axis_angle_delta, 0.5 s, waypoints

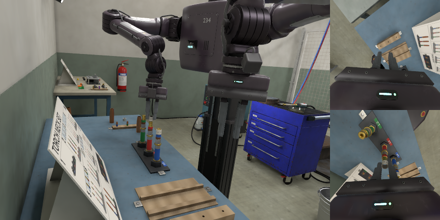R 324 -41 179, 12 12 -99, -70 72 0, 19. L 449 400 285, 0 0 -100, 63 -78 0, 20. Base. Camera 837 644 434, -63 -74 -25, -77 63 8

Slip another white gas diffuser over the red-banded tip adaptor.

right position: 0.1 0.0 -0.9; rotation: 0.71 -0.68 0.18 0.1; gripper: 0.0
left position: 0.0 0.0 0.0
base: 0.0 0.0 0.0
